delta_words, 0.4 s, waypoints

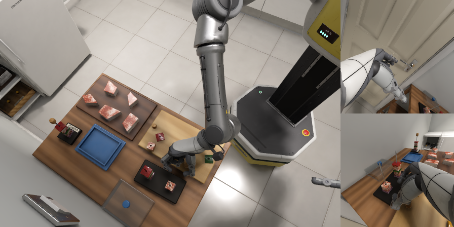R -14 777 133, -18 79 -59, -96 -1 28, 22, tips 15 24 123, 17 77 123, 6 47 80, -11 44 71. L 338 594 20, -93 37 -7, -8 -2 100, 104, tips 9 10 133, 25 -112 135, 7 -113 135, -11 -113 131. Camera 834, -4 91 41, 100 5 0

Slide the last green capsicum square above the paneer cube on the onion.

R right 35 up 9 away 25 tipaway 6 ccw 12 tipright 1 close 1t500501500m500500500r500500500 L right 0 tipaway 0
